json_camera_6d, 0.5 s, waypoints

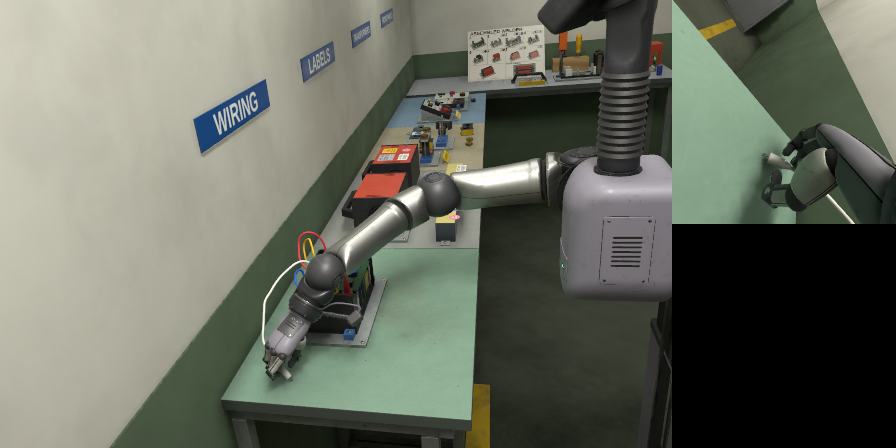R -97 273 1050, -17 83 52, -59 33 -73, 13, tips 14 21 90, 14 57 91, 5 37 63, -8 34 55. Base. Camera 1523, -12 -91 -40
{"arm": {"position": [-0.097, 0.273, 1.050], "rotation": [0.785, 0.438, -0.438, -0.594, 0.335, -0.731], "gripper": 0.013, "thumb": [0.014, 0.021, 0.090], "index": [0.014, 0.057, 0.091], "middle": [0.005, 0.037, 0.063], "ring": [-0.008, 0.034, 0.055]}, "base": [0.000, 0.000, 0.000]}

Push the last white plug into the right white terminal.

{"arm": {"position": [-0.097, 0.276, 1.050], "rotation": [0.785, 0.443, -0.432, -0.593, 0.338, -0.731], "gripper": 0.007, "thumb": [0.015, 0.025, 0.090], "index": [0.015, 0.052, 0.091], "middle": [0.005, 0.037, 0.063], "ring": [-0.009, 0.034, 0.055]}, "base": [0.000, 0.000, 0.000]}
